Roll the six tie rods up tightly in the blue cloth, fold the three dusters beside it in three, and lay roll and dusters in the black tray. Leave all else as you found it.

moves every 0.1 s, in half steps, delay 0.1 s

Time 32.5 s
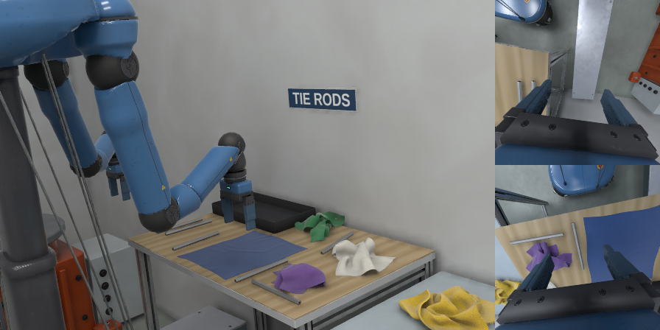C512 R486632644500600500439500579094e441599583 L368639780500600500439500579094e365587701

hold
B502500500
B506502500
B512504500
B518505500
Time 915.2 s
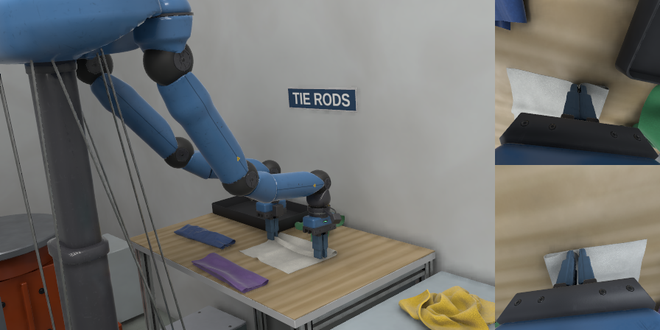C512 R544670664496600497421495439017e490589613 L509669713496600496579506561012e442583687

R491496491500500500510 L492498494500500500515
R494492495 L494492493
R495486496 L494486493
R495478496 L498478495
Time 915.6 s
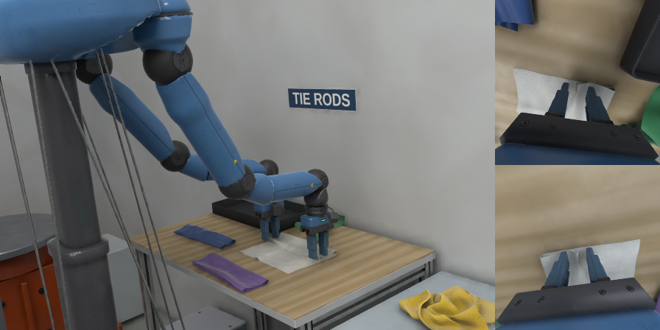C512 R542668663496600497421495439034e488591611 L507668711496600497579505561034e439585686

R497474497 L500474496
R498482499 L500482496
hold
hold
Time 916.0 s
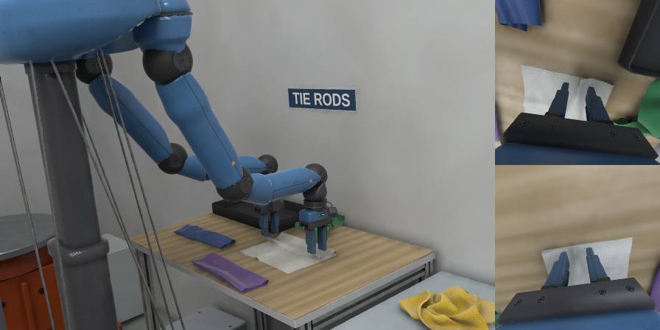C512 R541664662496600497421495439034e487592610 L507664711496600497579505561034e437587685

hold
hold
hold
hold
R500498500
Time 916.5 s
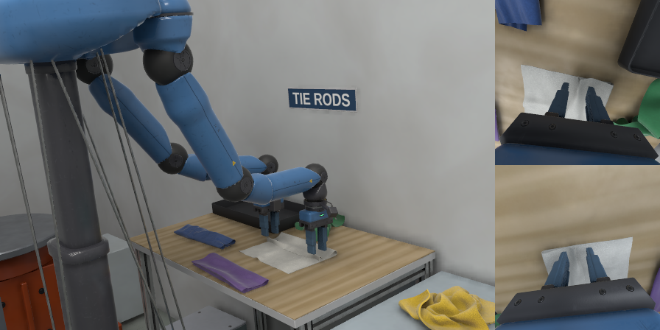C512 R541664662496600497421495439034e487592610 L507664711496600497579506561034e437587685

hold
hold
hold
B501500500
B507500500
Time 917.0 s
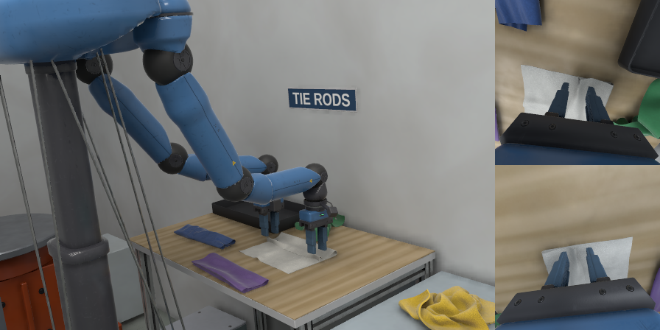C512 R541664662496600497421495439034e487592610 L507664711496600497579506561034e437587685

B515500500
B522500500
B524500500
L505504504 B523500500
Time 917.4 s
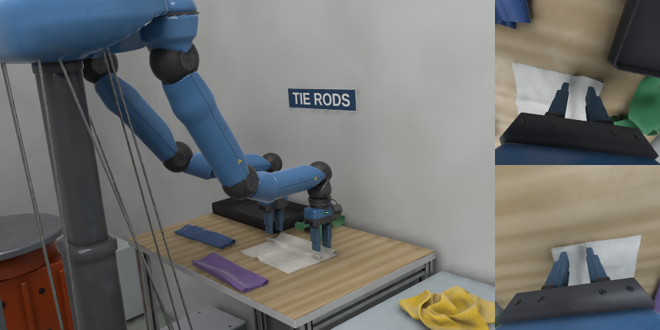C512 R547664667496600497421495439034e491592613 L512664715496600497579505561034e441587688

B520500500
B514500500
hold
hold
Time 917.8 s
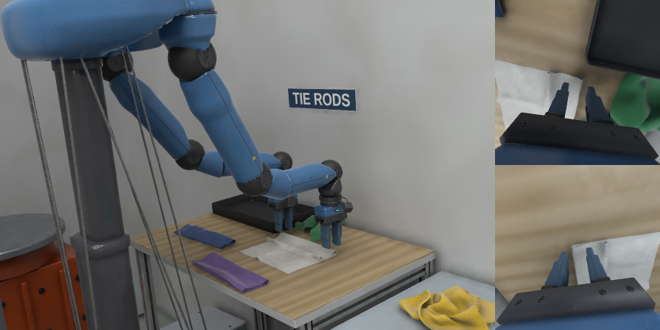C512 R554665672496600497421494439034e498592619 L519665720495600496579506561034e449587694

hold
hold
R504502502
hold
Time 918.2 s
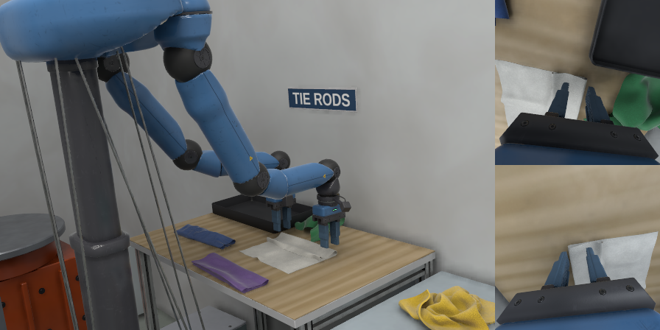C512 R552664671496600497421495439034e498592619 L518664719496600497579505561034e448587694

hold
hold
hold
hold
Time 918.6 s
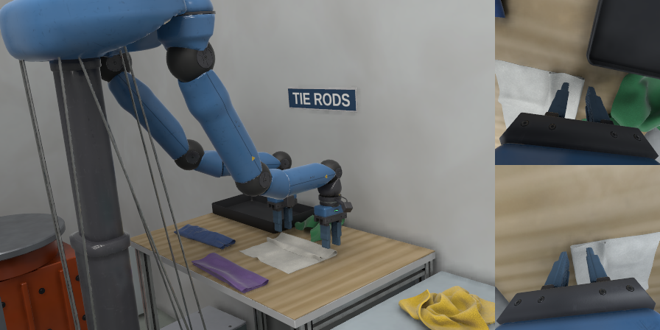C512 R553664672496600497421495439034e498592619 L519664720496600496579506561034e448587694

R499510502 L500510500
R500524504 L502524501
R499528506 L503530503
R500526504 L504526502
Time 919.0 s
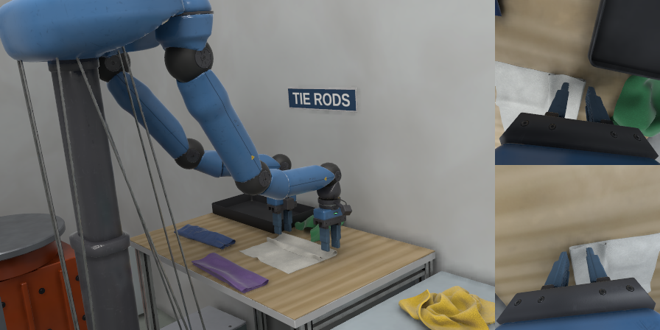C512 R553667672496600497421495439034e499591620 L518668720496600496579506561034e449586694

R499520502 L500518500
R498514499500500500493 L498512499501500498494
L496506498
R498500499500500500489 L496502498500500500489
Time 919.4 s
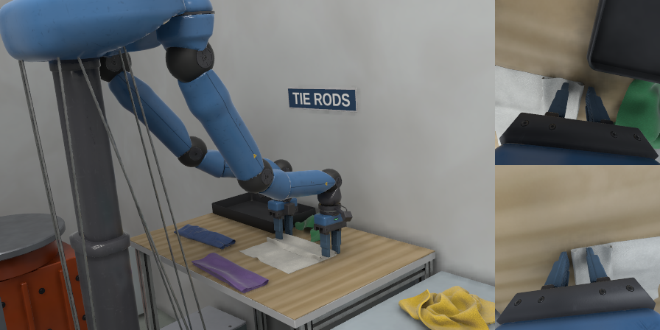C512 R553672672496600496421494439034e500590621 L519672720496600497579505561034e451585695

R496500498
R496500498500500500484 L499500497500500500485
L497500497
R499500497500500500495 L496500498500500500480
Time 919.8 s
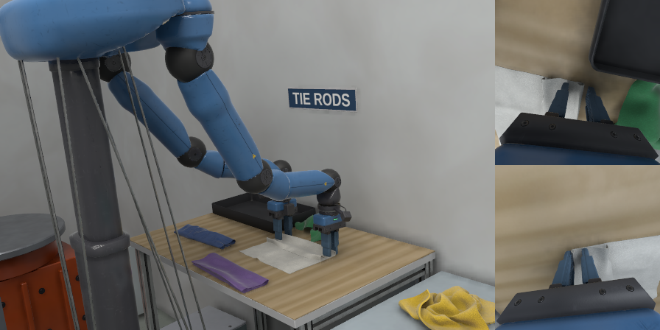C512 R552672672496600496421495439018e500590621 L518672719496600497579505561031e451585695

R497500497 L496500498
R497500497500500500496 L496500498500500500496
R496500498 L499500497
R496502498500500500497 L499500497500500500497
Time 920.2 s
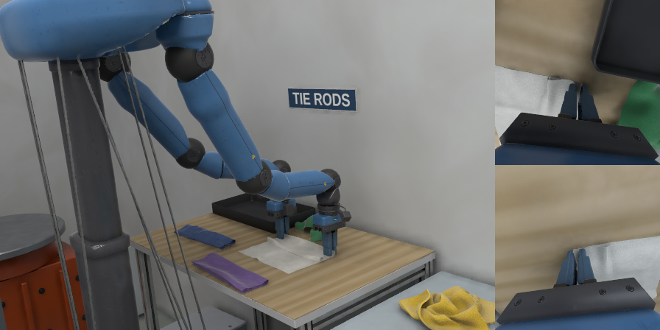C512 R552671672496600497421495439009e499591620 L518672719496600497579505561010e450586694

R497500497 L496500498
R495502496 L496502498500500500495
L498500499
R496502498 L499500497
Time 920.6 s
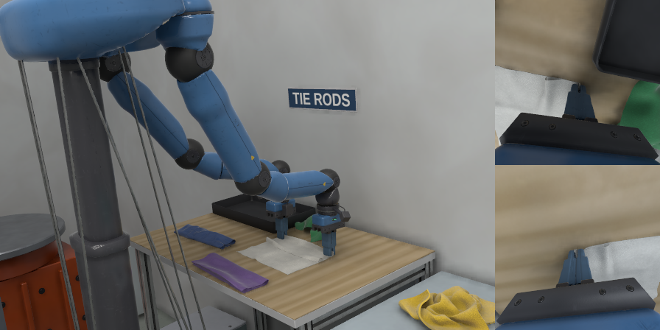C512 R551671671496600497421495439005e498591620 L517672719496600497579505561002e449586694

hold
L498500499
R500500500500500500495
hold
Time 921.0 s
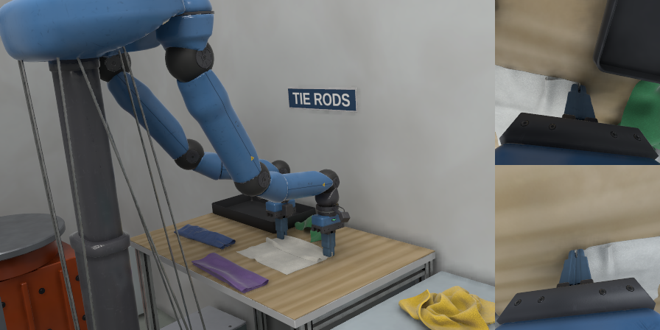C512 R551672671496600497421495439003e498592619 L517672718496600497579505561002e449586694

hold
hold
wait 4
R502500501 L502500501
hold
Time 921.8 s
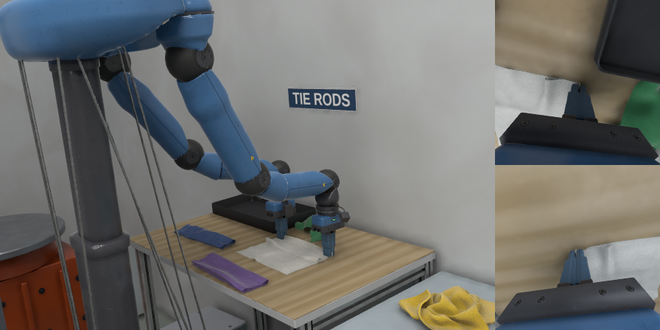C512 R551672671496600497421495439002e498591619 L517672718496600497579505561002e449586694

hold
hold
R502490501503500499500 L501490503501500498500
R504478502503500497500 L503478503503500497500
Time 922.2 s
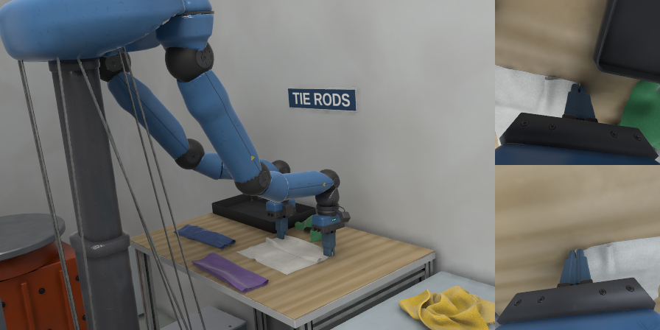C512 R551671671496600497421495439002e498591620 L517671719496600497579505561002e449586694

R499470497504500495500 L498472499504500495500
R492468494506500492500 L494468495506500492500
R486468492507500490500 L487466490509500491500
R483466488507500490500 L483466488509500489500
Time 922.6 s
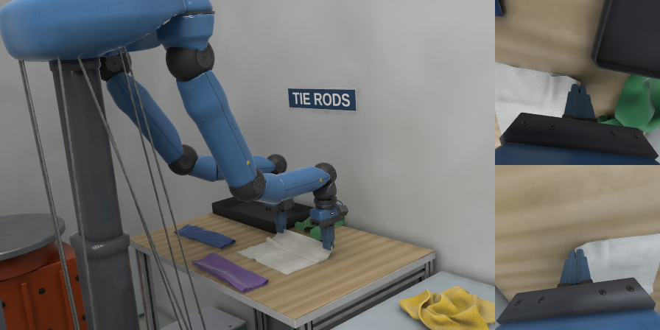C512 R551665671501600501421501439002e494594616 L517665718501600501579499561002e444590691

R483468488509500489500 L483466488508500488500
R483470488509500489500 L483468488507500490500
R482472487508500488500 L482472487509500489500
R478476486508500488500 L479476484509500489500
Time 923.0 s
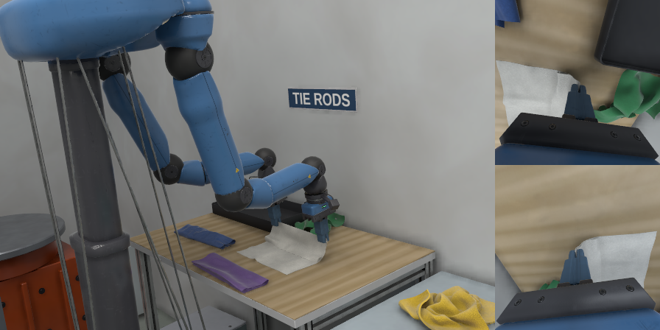C512 R547658668509599508422512439002e486598608 L513657716509599507579488561002e433595687

R475480482509500489500 L475480482509500489500
R476482481509500489500 L473484482509500489500
R474484480509500489500 L474486480508500488500
R471486481509500489500 L474486480508500488500
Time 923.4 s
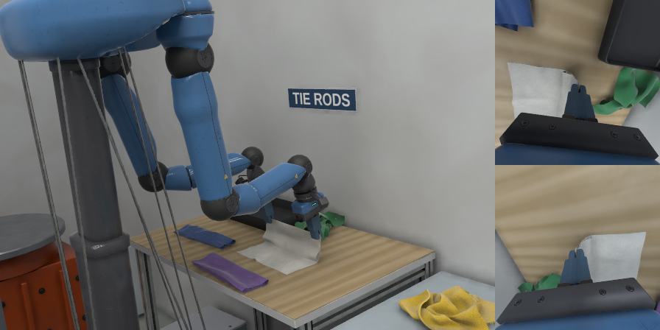C512 R542653664518597514423523440002e477600599 L507653712518597514577477560002e421599682

R471488481509500489500 L471488481509500489500
R473488482508500488500 L471488481509500489500
R473488482507500490500 L473488482509500489500
R477488483509500491500 L477488483507500490500
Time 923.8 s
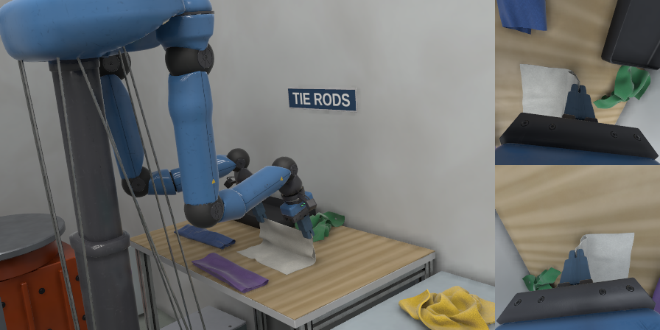C512 R535650660526594520426533442002e468601589 L501650707526594521575467558002e409601678

R485494489 L487492490
L495498496501500498500
R502500501
hold
